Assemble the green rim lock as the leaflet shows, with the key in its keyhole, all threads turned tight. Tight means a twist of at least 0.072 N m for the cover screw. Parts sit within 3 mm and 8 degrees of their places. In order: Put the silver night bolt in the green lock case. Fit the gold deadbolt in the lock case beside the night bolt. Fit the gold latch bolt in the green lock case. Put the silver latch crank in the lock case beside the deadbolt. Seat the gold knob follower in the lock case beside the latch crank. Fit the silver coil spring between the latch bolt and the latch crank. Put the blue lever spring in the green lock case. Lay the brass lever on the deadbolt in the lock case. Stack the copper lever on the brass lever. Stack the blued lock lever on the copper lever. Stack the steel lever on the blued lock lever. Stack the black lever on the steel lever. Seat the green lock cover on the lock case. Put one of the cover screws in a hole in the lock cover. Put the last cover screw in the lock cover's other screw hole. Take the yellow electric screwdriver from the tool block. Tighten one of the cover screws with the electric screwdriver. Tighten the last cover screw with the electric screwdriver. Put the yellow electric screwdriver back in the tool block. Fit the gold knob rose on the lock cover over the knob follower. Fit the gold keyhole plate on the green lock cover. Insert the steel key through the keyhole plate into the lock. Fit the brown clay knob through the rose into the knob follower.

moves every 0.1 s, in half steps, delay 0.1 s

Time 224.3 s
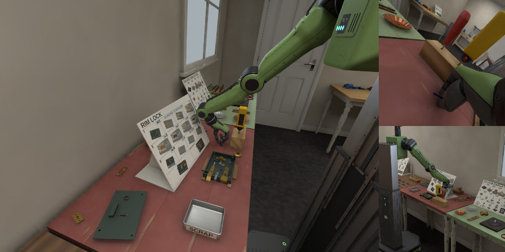C527 R548634465504600499600496501005t513533624i515562626m507543575r490540566e565539434

Rt504495501
hold
Rt504495501
Rt502502501i501495500
Rt501504500
Rt501505500i501494500
Rt500506500i500494500
Ri500494500
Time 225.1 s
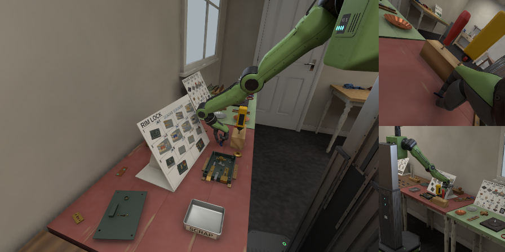C527 R547634466504600499600496501000t514535625i516556626m507543575r490540566e565539434

Rt501506499i501495499
Rt501505499
R507498500499500497500t501508498i501494498m500500498r500500499
R505494499500500496500t502511497i501494498m500500497r500500497
R503486499502500497500m500500497
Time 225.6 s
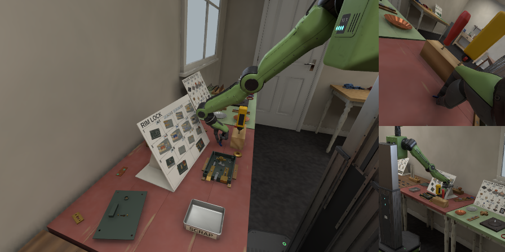C527 R548634466505600499600495501000t514537625i517549625m507543574r490540565e566540434

R501476498502500497500m500500497r500500497
R501472498502500497500m500500497r500500497
R500474500504500498500
Rm500500497r500500497
hold
